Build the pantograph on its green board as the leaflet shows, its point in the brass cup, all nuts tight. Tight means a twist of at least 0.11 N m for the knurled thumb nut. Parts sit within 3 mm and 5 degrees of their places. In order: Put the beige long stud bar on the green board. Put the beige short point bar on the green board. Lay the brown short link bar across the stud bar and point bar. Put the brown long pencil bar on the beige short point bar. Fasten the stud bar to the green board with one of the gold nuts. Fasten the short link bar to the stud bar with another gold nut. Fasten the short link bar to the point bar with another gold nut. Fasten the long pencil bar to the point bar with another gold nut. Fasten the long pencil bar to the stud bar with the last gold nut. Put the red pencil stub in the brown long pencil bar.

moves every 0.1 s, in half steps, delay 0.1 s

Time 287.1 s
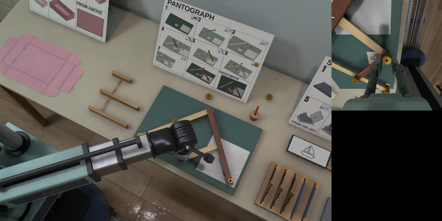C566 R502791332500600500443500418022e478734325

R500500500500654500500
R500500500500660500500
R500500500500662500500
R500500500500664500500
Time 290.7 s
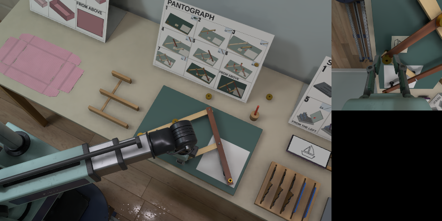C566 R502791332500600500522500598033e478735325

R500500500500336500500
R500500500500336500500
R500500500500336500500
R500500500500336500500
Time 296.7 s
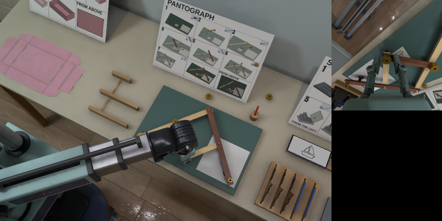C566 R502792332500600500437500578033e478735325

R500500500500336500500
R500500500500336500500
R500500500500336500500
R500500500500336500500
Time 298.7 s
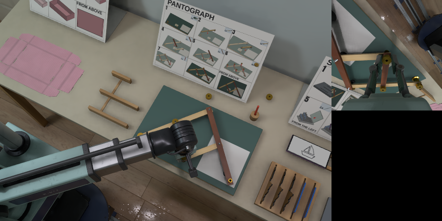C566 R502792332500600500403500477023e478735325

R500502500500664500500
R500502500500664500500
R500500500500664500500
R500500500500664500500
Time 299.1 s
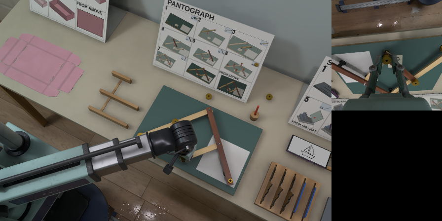C566 R502792332500600500429500570023e478735325

R500500500500664500500
R500500500500664500500
R500500500500664500500
R500500500500664500500
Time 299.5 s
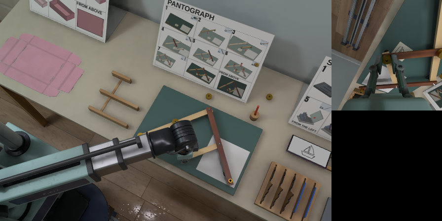C566 R502792332500600500511500599023e478735325

R500500500500664500500
R500500500500664500500
R500500500500664500500
R500500500500664500500
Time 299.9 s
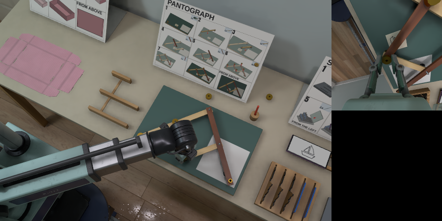C566 R502792332500600500584500553023e478735325

R500500500500664500500
R500500500500664500500
R500500500500656500500
R500500500500614500500
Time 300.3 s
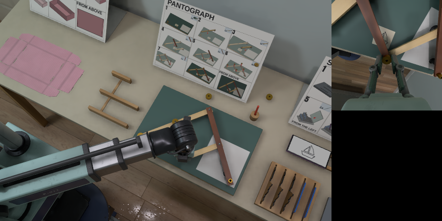C566 R502792332500600500595500468023e478735325

R500500500500566500500
hold
hold
hold
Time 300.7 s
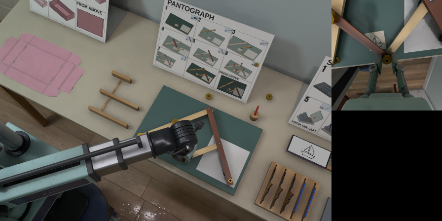C566 R502792332500600500582500443023e478735325

hold
R500500500500450500514
R500500500500400500509
R500500500500360500500
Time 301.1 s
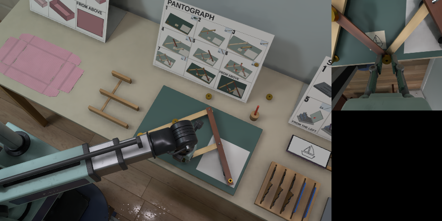C566 R502792332500600500592500461024e478735325

R500500500500346500500
R500500500500340500500
R500500500500338500500
R500500500500336500500
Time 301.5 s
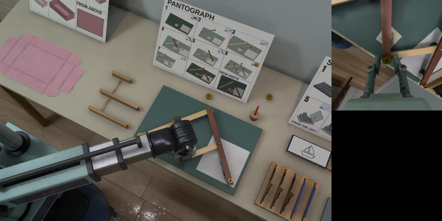C566 R502792332500600500590500544033e478735325

R500500500500336500500
R500500500500336500500
R500500500500336500500
R500500500500336500500
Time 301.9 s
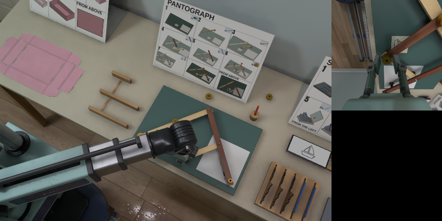C566 R502792332500600500533500595033e478735325

R500500500499336501500
R500500500499336501500
R500500500500336500500
R500500500500336500500
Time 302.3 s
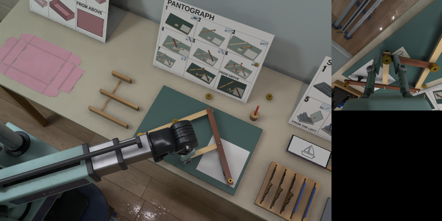C566 R502792332500600500437500578033e478735325

R500500500500336500500
R500500500500336500500
R500500500500336500500
R500500500500338500500
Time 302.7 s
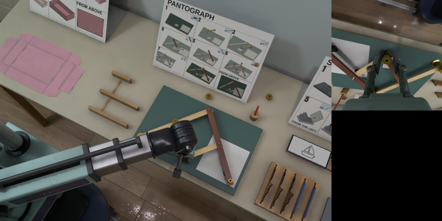C566 R502792332500600500400500499033e478735325

R500500500500338500500
R500500500500336500500
R500500500500344500467
R500502500500386500500
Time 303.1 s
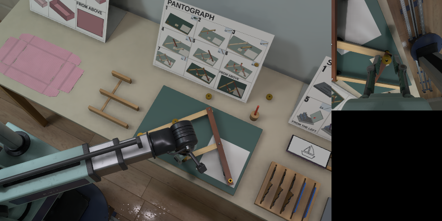C566 R502792332500600500430500429033e478735325

R500502500500434500500
hold
R500502500500498500500
R500502500500546500500
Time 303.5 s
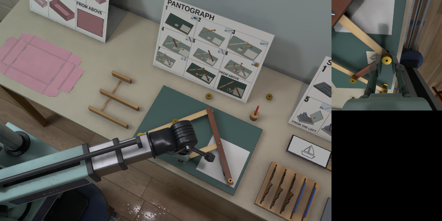C566 R502792332500600500462500408024e478735325

R500502500500596500500
R500502500500636500500
R500502500500654500500
R500502500500660500500
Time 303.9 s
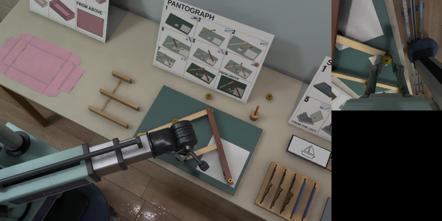C566 R502792332500600500416500446024e478735325

R500502500500662500500
R500502500500662500500
R500502500500662500500
R500502500500662500500
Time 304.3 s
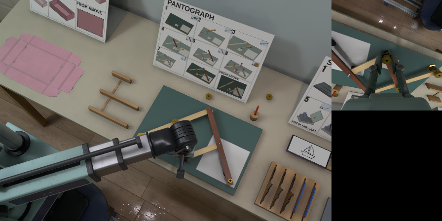C566 R502792332500600500405500531024e478735325

R500502500500662500500
R500502500500662500500
R500502500500662500500
R500502500500662500500
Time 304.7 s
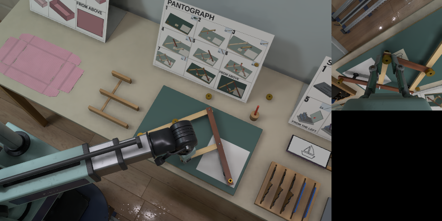C566 R502792332500600500454500589024e478735325

R500502500500662500500
R500502500500662500500
R500502500500662500500
R500502500500662500500
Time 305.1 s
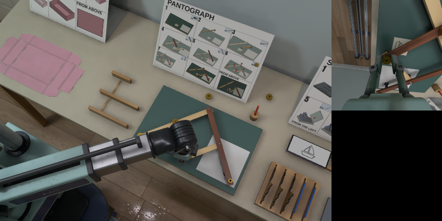C566 R502792332500600500550500587024e478735325

R500502500500654500500
R500502500500614500500
hold
hold
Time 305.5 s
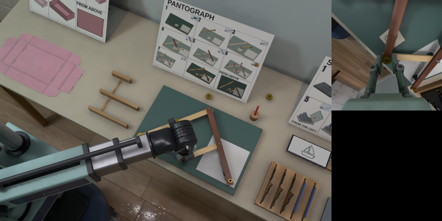C566 R502792332500600500593500536024e478735325

R500500500500510500500
hold
hold
hold
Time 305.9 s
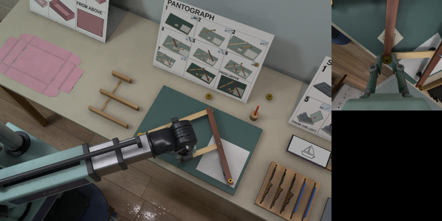C566 R502792332500600500595500532024e478735325

R500500500500522500500
R500500500500544500500
R500500500500562500500
R500500500500568500500
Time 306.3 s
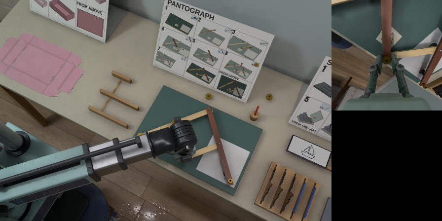C566 R502792332500600500599500514024e478735325

R500500500500570500500
R500500500500570500500
R500500500500572500500
R500500500500572500500
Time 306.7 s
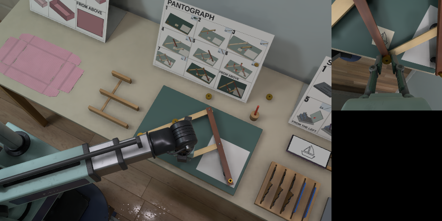C566 R502792332500600500598500481024e478735325

R500500500500572500500
R500500500500572500500
R500500500500572500500
R500500500500570500500
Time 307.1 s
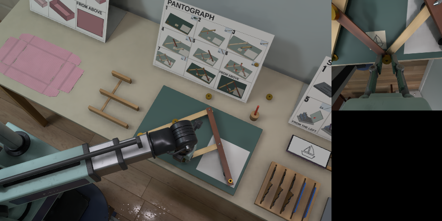C566 R502792332500600500580500441024e478735325

R500500500500558500500
R500500500500544500500
R500500500500532500500
R500500500500526500500
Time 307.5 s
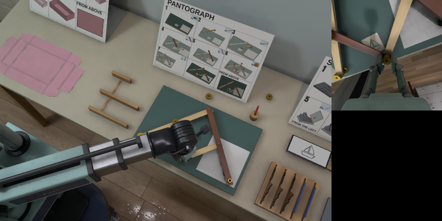C566 R502792332500600500561500421022e478735325

R500500500500524500500
R500500500500524500500
R500500500500498500500
hold
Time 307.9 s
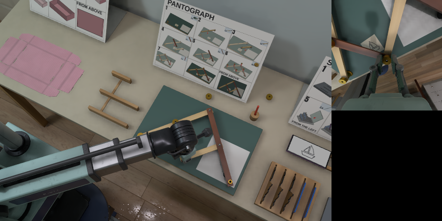C566 R502792332500600500554500416022e478735325

hold
hold
hold
hold
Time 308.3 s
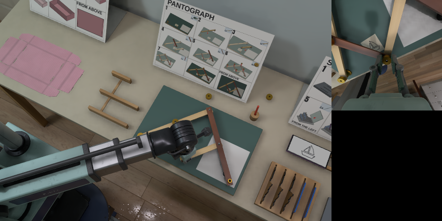C566 R502792332500600500557500418022e478735325

R500500500500484500515
R500500500500464500511
R500500500500436500500
R500500500500412500500
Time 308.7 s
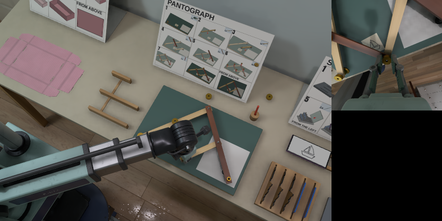C566 R502792332500600500565500424027e478735325

R500500500500396500500
R500500500500394500500
R500500500500420500500
hold
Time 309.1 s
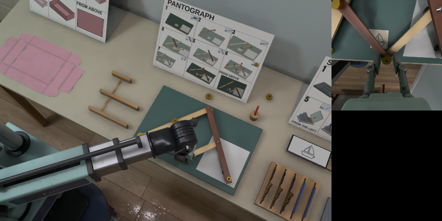C566 R502792332500600500596500473033e478735325

R500500500500480500500
hold
hold
hold
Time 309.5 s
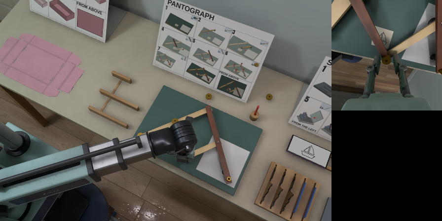C566 R502792332500600500598500482033e478735325

R500500500500500500467
hold
hold
hold
hold
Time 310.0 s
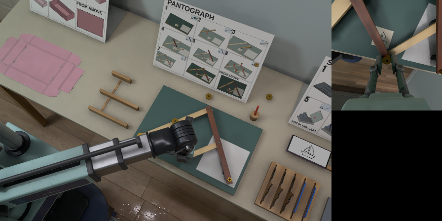C566 R502792332500600500598500482022e478735325

hold
R500500500500508500500
R500500500500516500500
R500500500500522500500
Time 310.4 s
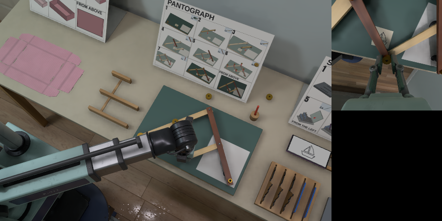C566 R502792332500600500598500479022e478735325

R500500500500524500500
R500500500500498500500
hold
hold
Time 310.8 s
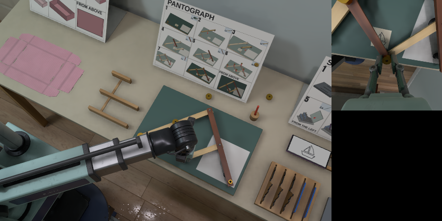C566 R502792332500600500597500475022e478735325

hold
hold
R500500500500500500518
hold
hold
